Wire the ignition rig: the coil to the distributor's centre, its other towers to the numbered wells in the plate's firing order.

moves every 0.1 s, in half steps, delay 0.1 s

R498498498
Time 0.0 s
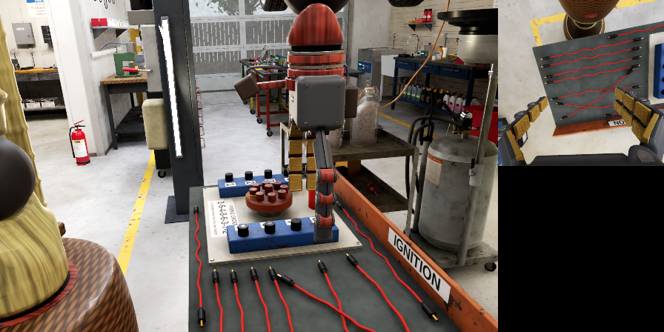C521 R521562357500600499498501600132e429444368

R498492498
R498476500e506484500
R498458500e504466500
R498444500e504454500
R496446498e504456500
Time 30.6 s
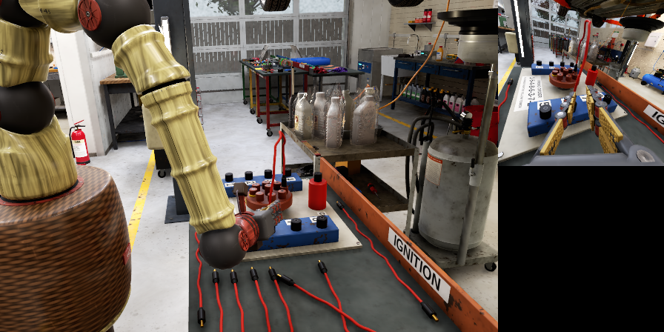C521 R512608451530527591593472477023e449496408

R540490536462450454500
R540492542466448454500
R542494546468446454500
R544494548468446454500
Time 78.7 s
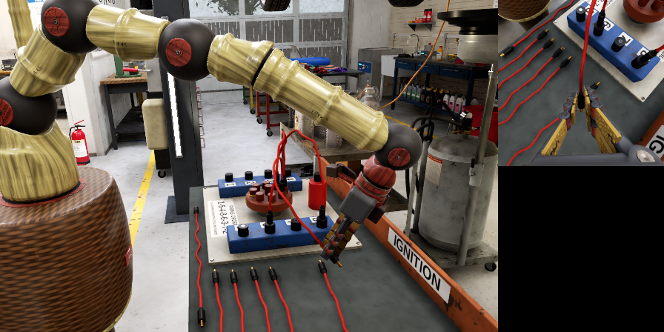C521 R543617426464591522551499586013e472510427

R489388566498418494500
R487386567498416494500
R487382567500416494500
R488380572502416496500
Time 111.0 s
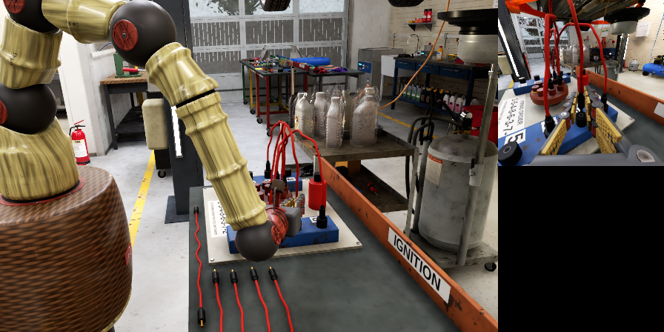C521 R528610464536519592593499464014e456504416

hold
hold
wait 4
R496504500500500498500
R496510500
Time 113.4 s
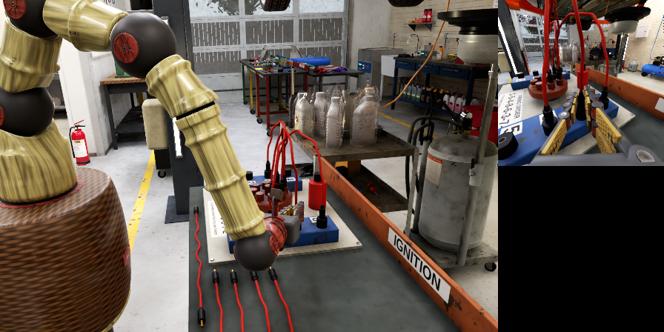C521 R527616464536520591593496464014e457510416

R490526506
R492516504498500504500
R494504502502500502500
R496498500502500502500
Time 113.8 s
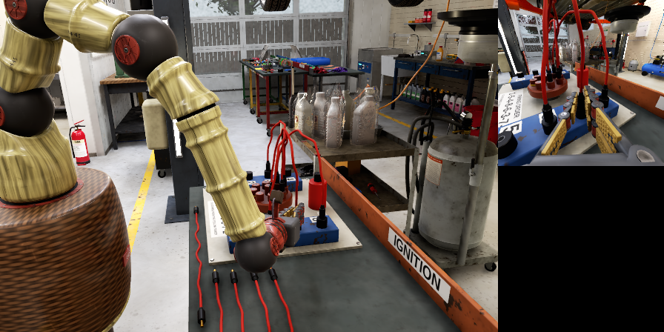C521 R527616463536518591593497464014e458510416

R496494500502500500500
R496492500
hold
hold
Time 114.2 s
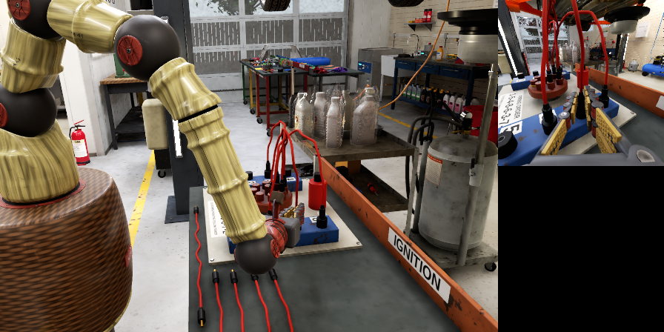C521 R527616463536518592593497464014e457510416

R496494500500500500510
R496496500500500500509
hold
hold
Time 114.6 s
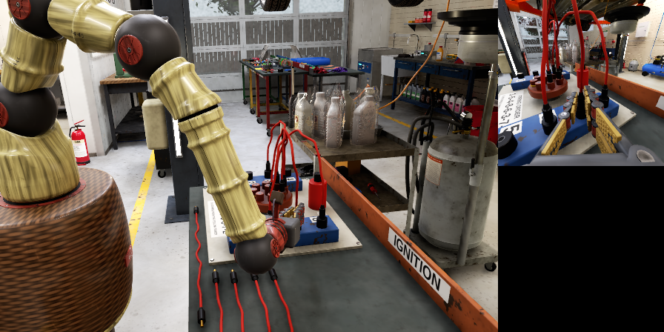C521 R527616463536518592593497464016e457510416

R492492490
R489484475498500500500
R480474457492498492500
R473468447483494481500
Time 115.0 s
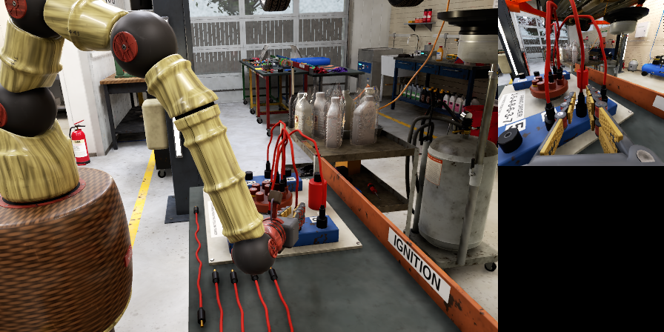C521 R526614460536519591593497464023e456509414

R474474453468486466500
R480486467454476456503
R485494479448468449500
R487496483451462448500
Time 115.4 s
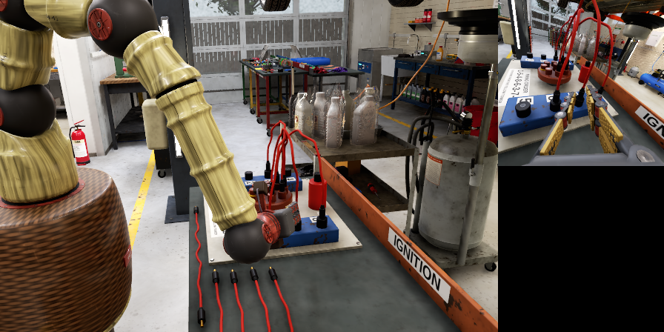C521 R521611451532532589592467479023e450500412

R489496483452456450500
R489498481454454452500
R489498481454452454500
R487498483456450454500
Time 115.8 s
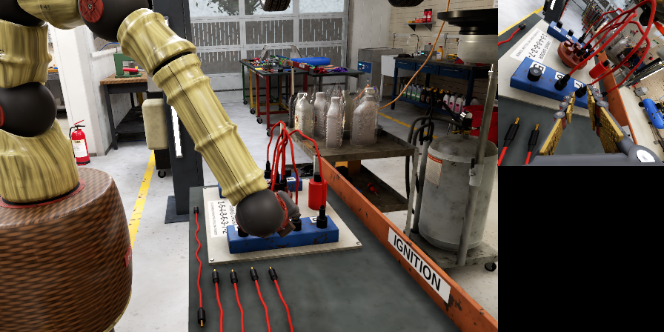C521 R520611447521551584575437520026e446493414

R489496483458448454500
R489498485460446456500
R489498485462444458500
R491498484462442460500
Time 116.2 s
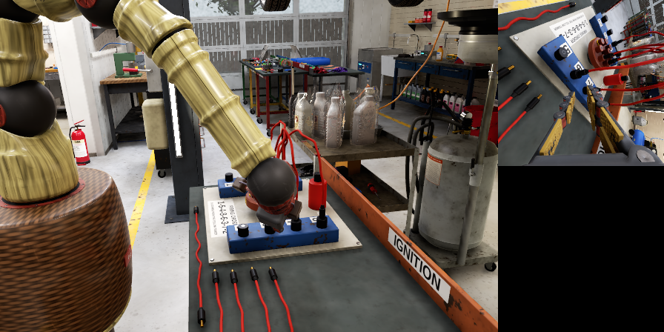C521 R517611443509570571532430565026e442487420

R491498482464440460500
R491498484466436462500
R489500483466434464500
R491500484466434464500
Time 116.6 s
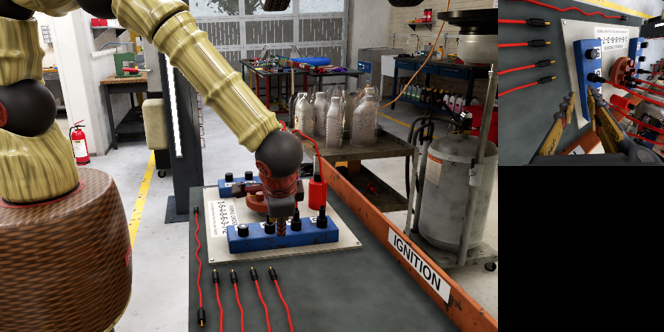C521 R516611439503584555481447582026e439483425

R489500481468432466500
R489500481469430470500
R491500480469428472500
R491504480471426475500
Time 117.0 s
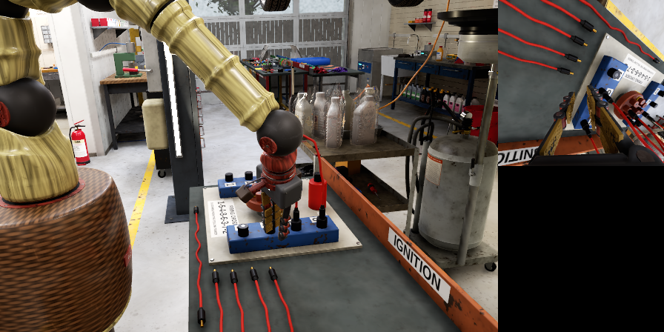C521 R515612436500592538439470573026e437481428

R489506479471424477500
R491506480473422479500
R491510478473420483500
R491516480475422487500
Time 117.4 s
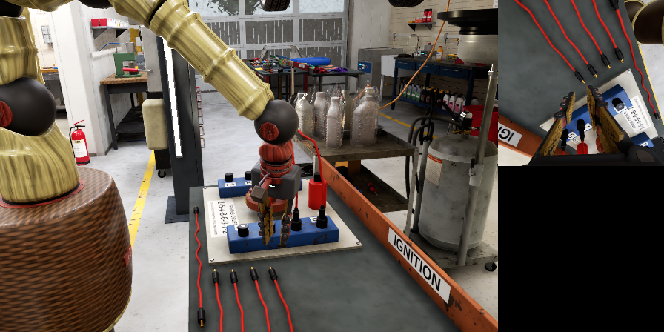C521 R514613432500598520406493534026e434479433

R489528481478428491500
R491536482484440495500
R493540488490462498500
R496534494494484500500
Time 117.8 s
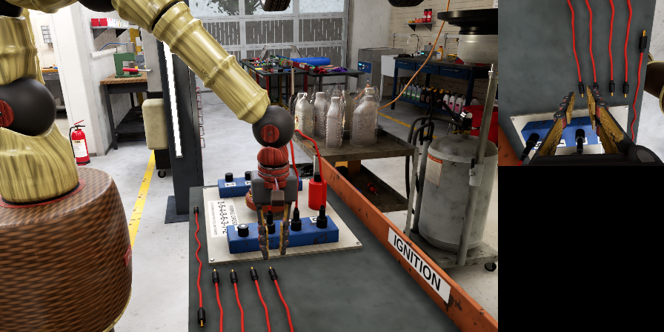C521 R512620428499600506401500488026e434480435

R498520498498496500500
Re490526504
Re486522503
hold
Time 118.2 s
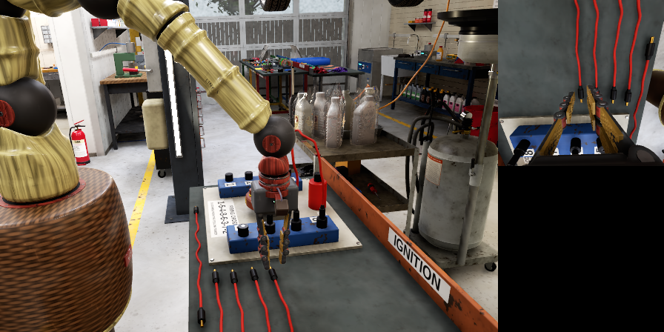C521 R512624428499600505401500484026e435484435

hold
hold
hold
hold
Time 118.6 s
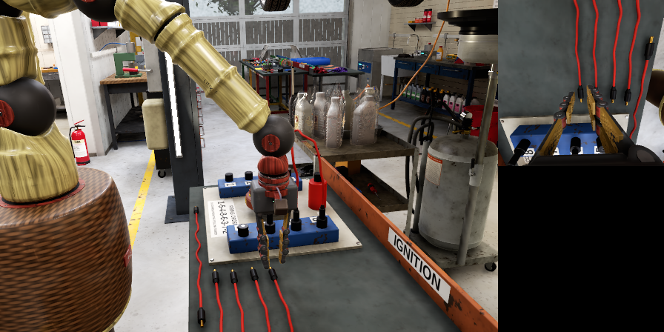C521 R512624428499600505401500484026e435485435

hold
hold
R498530500500498500500e526516497
R500560502e542530496
R498572502500498500500
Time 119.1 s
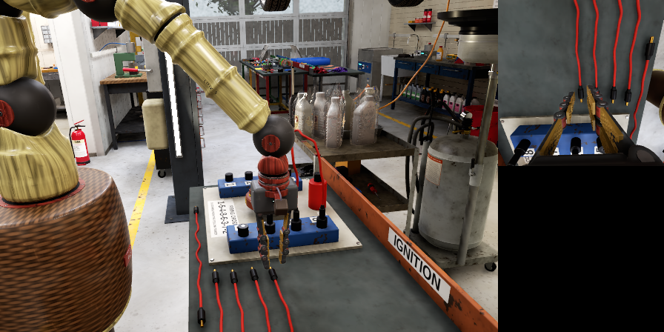C521 R512625428499600505401500484026e436485435

R502552502
R496526502
hold
R496500500500500498474
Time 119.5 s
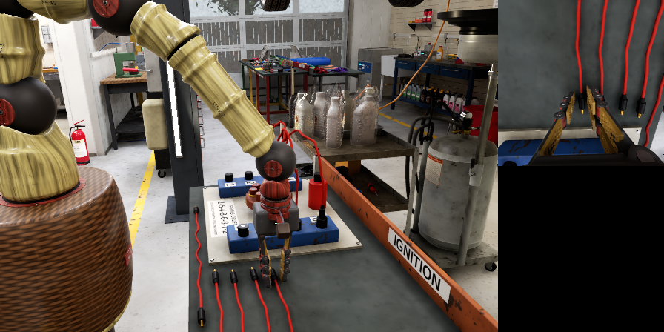C521 R513637428499600505401500483026e441491435

hold
hold
hold
hold
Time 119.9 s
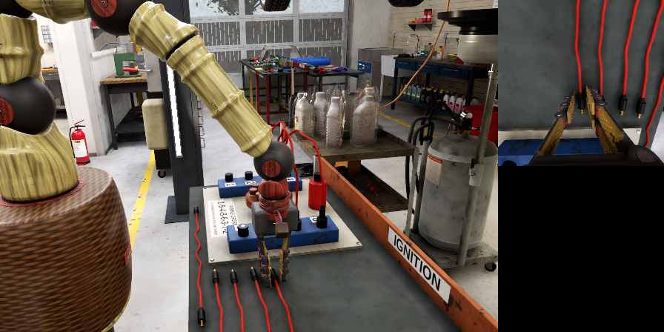C521 R512637428499600504401500483019e441491435

R498498500
hold
hold
hold
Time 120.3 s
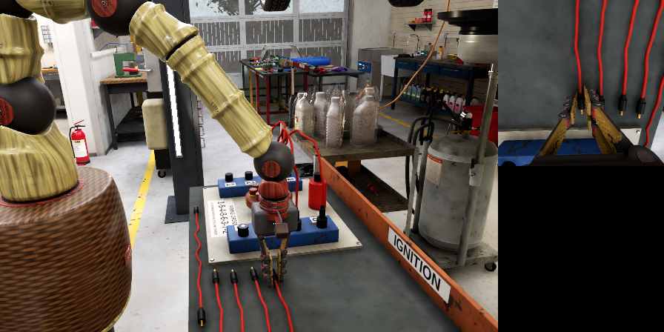C521 R512637428499600505401500483014e441491435

hold
hold
hold
R498482500
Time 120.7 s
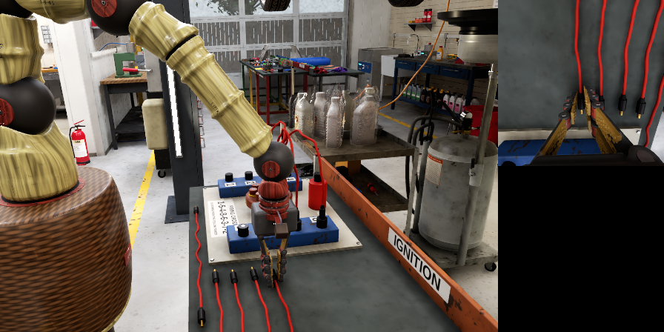C521 R512637428499600505401500483013e441491435

R498464500498498498500
R496436504494496496500
R487420511488492491500
R477416529477484487500
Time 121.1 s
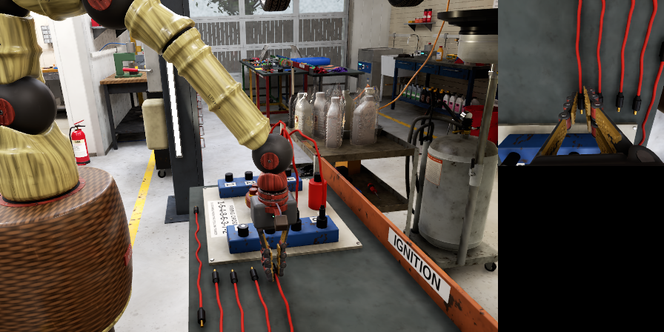C521 R512629428502600502402502481013e435483437

R466428548465476482500
R463442568457472480500
R464448580457470476500
R466454586459470476500
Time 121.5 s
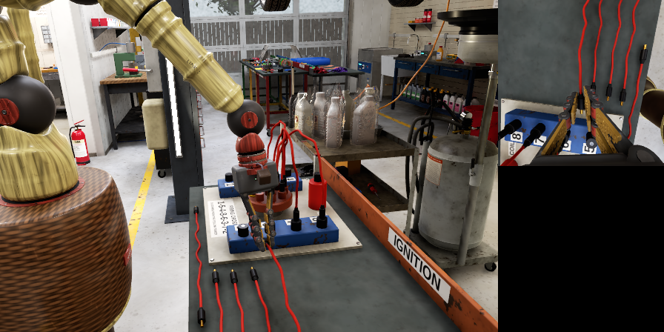C521 R506615439517597480407508464013e417475448

R468458589461470476500
R472462591461472474500
R473464595463472472500
R473466597465470472500
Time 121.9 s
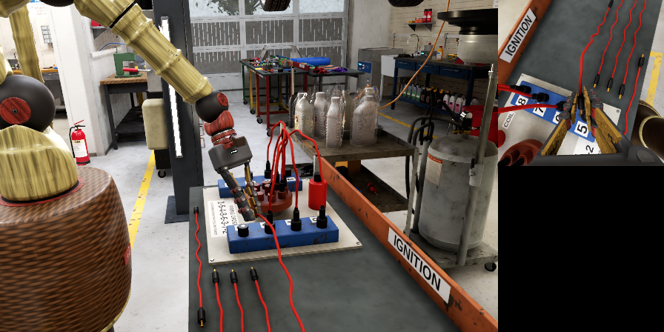C521 R499607458539583460419511443013e404476455

R475466597465470472500
R475468595465470470500
R479468595468470468500
R483472593470470466500
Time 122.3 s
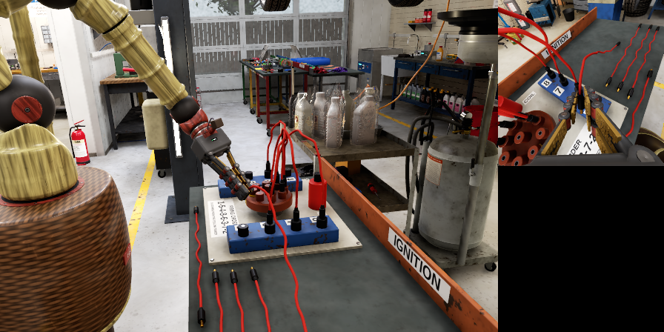C521 R495602475560565454433510427013e402477463

R490476592472472467500
R497480592472472467500
R510486591472470467500
R530498588474470465500
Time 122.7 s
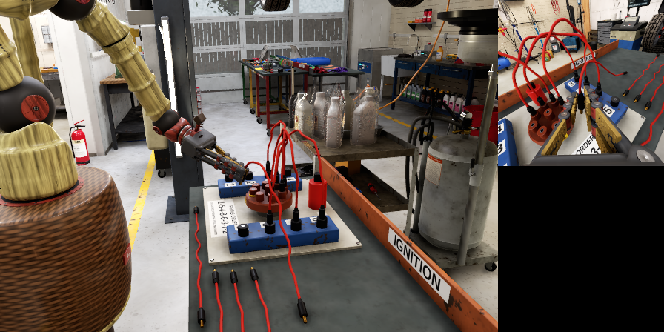C521 R493597495581539457451507413013e403483476

R548510578478472465500
R563522557481478469500
R568530533485484477500
R558530507489490485500
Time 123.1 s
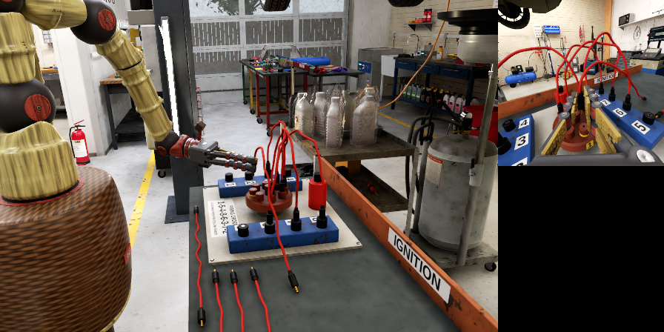C521 R503599513595510470470502405013e412502491

R538522492492494494500
R519510487
hold
R500500492500500500500
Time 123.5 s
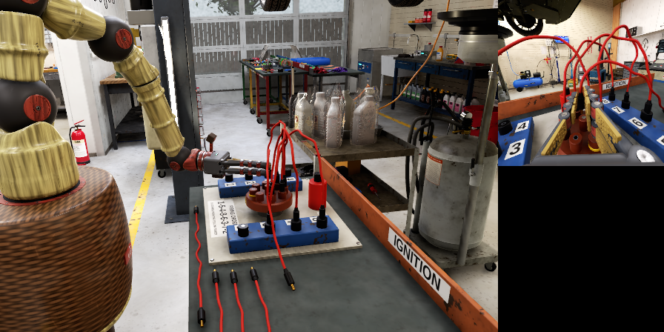C521 R510603514596505474474499403013e415507492

hold
hold
hold
hold
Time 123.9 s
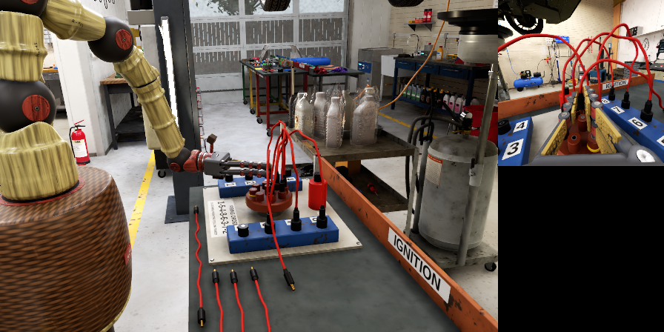C521 R510604513596505474474499403013e416507492

hold
R496494494
Re539474558
hold
hold
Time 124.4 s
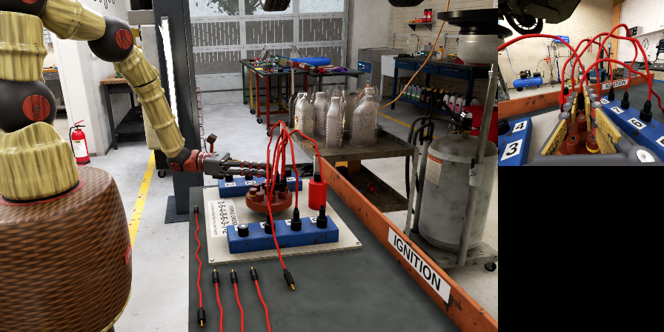C521 R510603513596505474474499403013e416507492

hold
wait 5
R498502498e509510512
R498510498498500498500e515514519
R498512498e517516521
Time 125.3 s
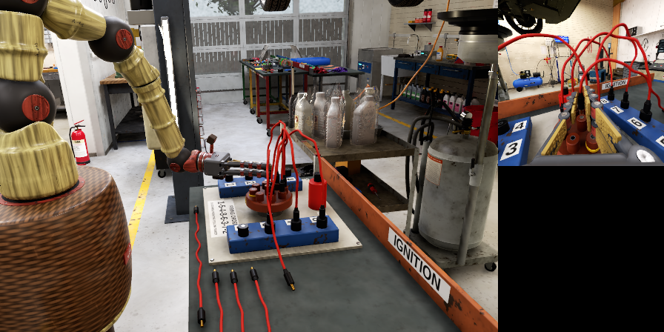C521 R510604512596505474474499403013e416507492

R498510498
R498508498
R496508498
hold
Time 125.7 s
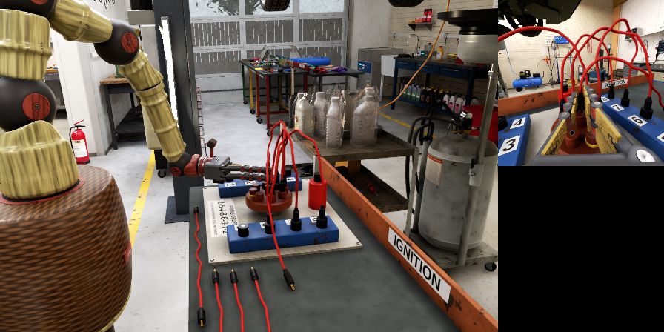C521 R510607513596504474474499403013e418509495

R498502498
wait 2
R498508496500500504500
R496514494500500506500
R496520492500500508500
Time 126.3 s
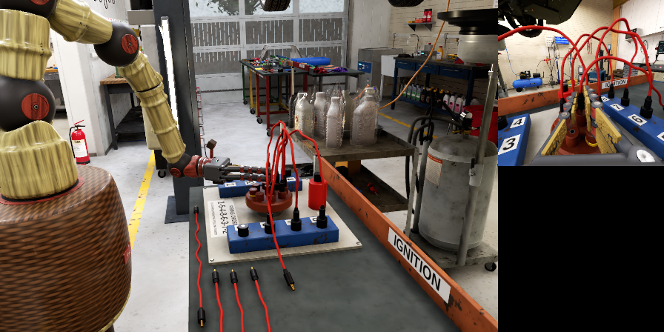C521 R510607513596503474474498404013e418510495

R494526490500500508500
R494528490500500508500
R495534488500500510500
R495536488
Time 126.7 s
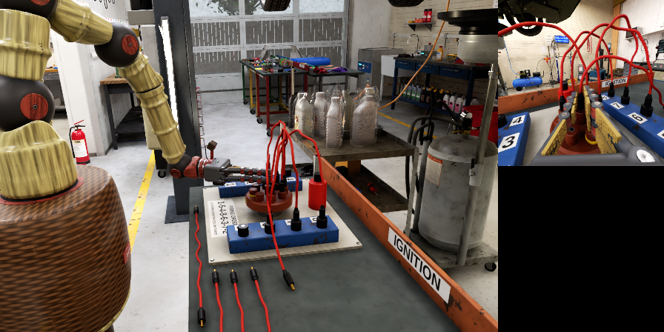C521 R510609513596504474474499403013e419511496

R495538486499500512500
hold
R495528488
R494516492500502506500
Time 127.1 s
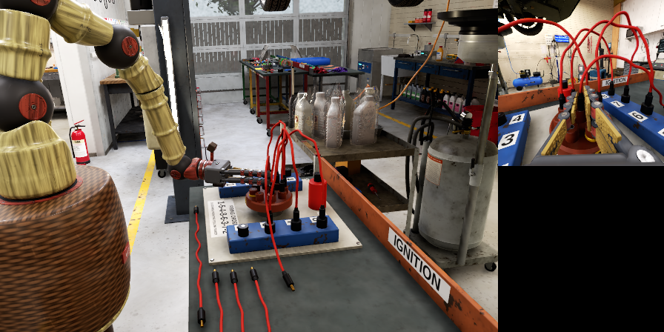C521 R510610512596505474474498403013e419511496

R496504496500502502500
R496496498500500500500
R496492500500500498500
R496490500
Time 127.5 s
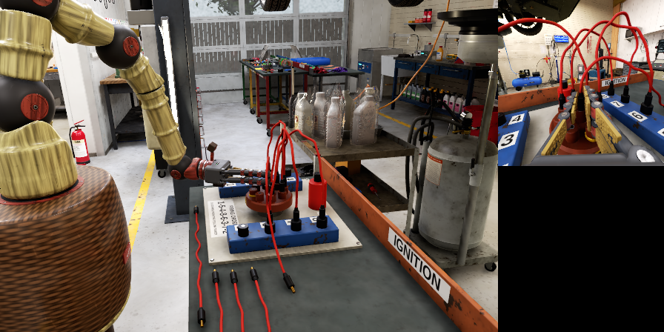C521 R510610513596504474474498404013e419511496

Re536482550
Re536482550
Re536484552
Re536484552
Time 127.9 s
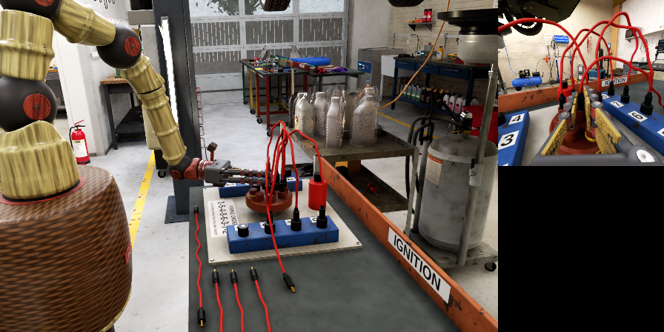C521 R510610513596504473474498404013e418511496

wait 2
R498492498500500498510
R498496498e509504512
hold
R496494498
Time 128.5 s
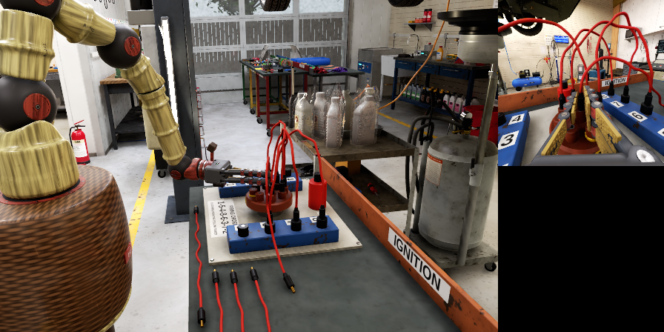C521 R510610513596504474474498404013e419511497

R486488501500500500500
R470482505
R446472503508502504500
R432464497516508507500
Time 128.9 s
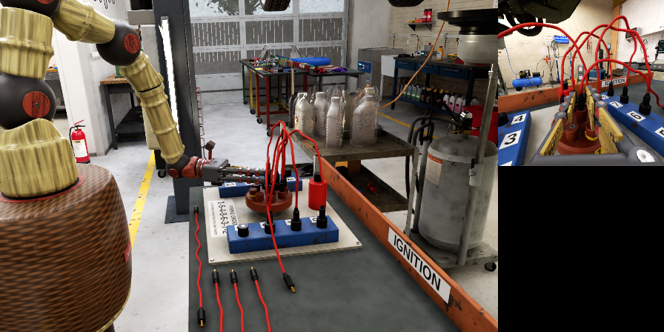C521 R508608513596504474474498404023e417509497

R439468483534522510500
R456480466548534510503
R474486453554544509500
R483490441552550505500
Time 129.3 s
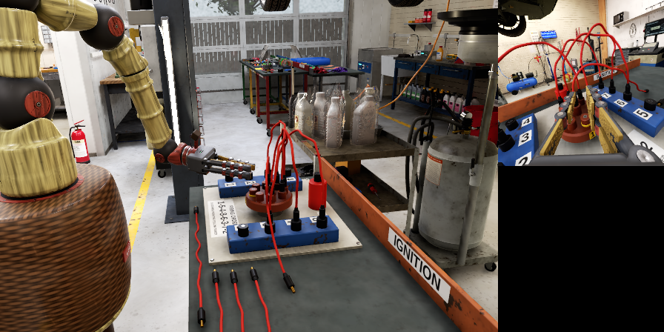C521 R496603511592516464462516409023e410498495

R489488435550554500500
R491488431550556498500
R491488433548558496500
R491490433546558496500
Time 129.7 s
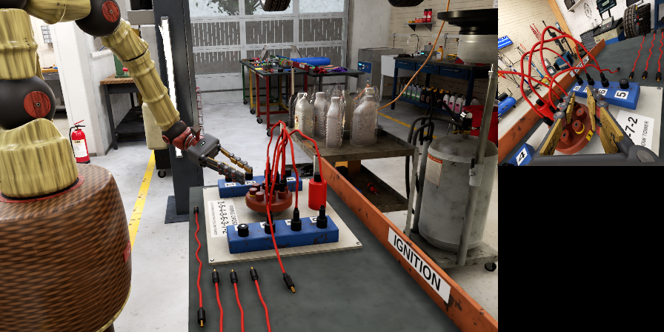C521 R494601499575533444434542437026e410490489

R493490434546558494500
R495488434544560492500
R495490434542562492500
R495492436541562490500
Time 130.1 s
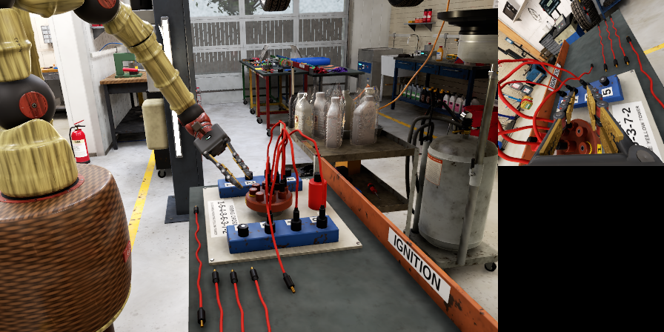C521 R493599485549553431420559490026e414482480

R497492438541564488500
R499490438539566488500
R501492440539566486500
R503494440537566486500
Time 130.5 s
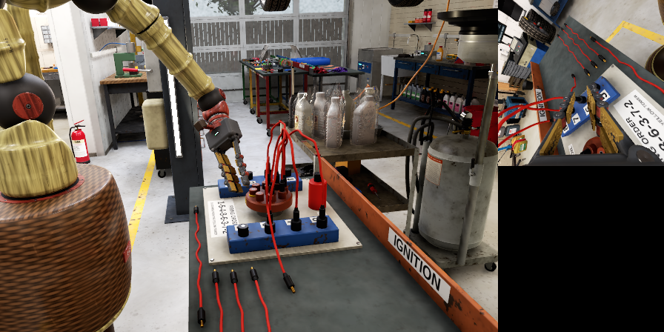C521 R493598472522570432432561541026e417477471

R503496438535568486500
R507498438533570486500
R511500436531572483500
R515502437531572483500
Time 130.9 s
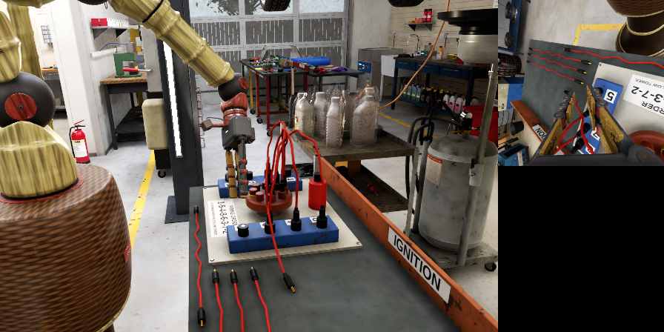C521 R495598460500584446468551580026e420474461

R517506435529572483500
R523510435529574483500
R529516433527576483500
R539522432527576483500
